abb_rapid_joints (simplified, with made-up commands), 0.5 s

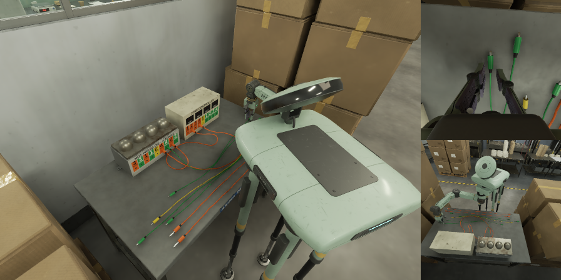R joints 67 99 -85 86 93 -95 78, 758 -242 38, 5 -8 -100, -85 -53 0, 23. Torso joints 582. Base. Camera -331 499 952, 69 -28 -67, -36 -93 3
MoveAbsJ [66.8,99.0,-84.5,86.1,93.3,-94.8,77.6], v10, fine, tool0;
g_MoveTo 22.7;
Set_torso [581.7];
Set_base [0.0,0.0,0.0];

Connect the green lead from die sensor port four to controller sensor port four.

MoveAbsJ [67.1,98.1,-86.3,87.1,92.2,-92.6,78.2], v40, fine, tool0;
g_MoveTo 0.0;
